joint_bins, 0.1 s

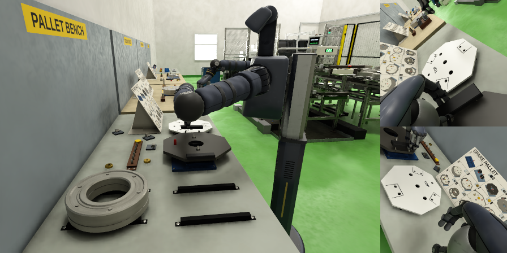R joints 89 85 -84 117 108 -60 -27, 440 -310 172, 0 0 -100, 57 82 0, 33, tips 15 23 124, 23 71 126, 6 71 125, -10 40 66, -22 40 60. L joints 73 63 -83 134 74 -53 9, 388 124 96, 0 0 -100, -45 89 0, 20, tips 15 -29 124, 23 -64 126, 6 -64 125, -10 -43 56, -22 -42 51. Torso joints 693. Base. Camera -13 1141 463, 34 -88 -32, -93 -36 0

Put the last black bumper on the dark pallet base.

128 128 128 128 128 128 128 87 128 128 128 128 128 128 128 128 128 128 128 128 128 128 128 126 130 128 127 131 133 122 13 128 128 128 128 128 128 128 128 128 128 128 128 128 128 128 128 128 128 128
